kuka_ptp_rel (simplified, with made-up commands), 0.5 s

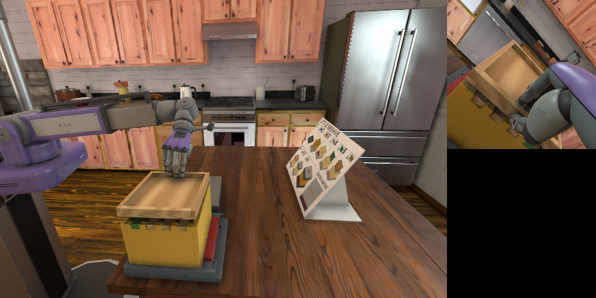R joints 11 96 149 -55 -94 79, 640 -284 183, -14 -28 -95, -11 -95 29, 5, tips 14 37 121, 19 57 122, 4 56 123, -12 57 119, -27 54 107. Torso joints 696. Base. Camera 716 -886 494, 8 93 -37, 99 -10 -3

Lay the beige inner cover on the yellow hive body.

PTP_REL {A1 0.60, A2 -0.19, A3 0.3, A4 2.42, A5 0.34, A6 -0.10}
GRIP(0.0)
SET_thumb({thumb_x -2.9, thumb_y -24.0, thumb_z 11.4})
SET_index({index_x 0.0, index_y 12.4, index_z 4.3})
SET_middle({middle_x -0.9, middle_y 7.2, middle_z 3.7})
SET_ring({ring_x -0.4, ring_y 3.5, ring_z 1.3})
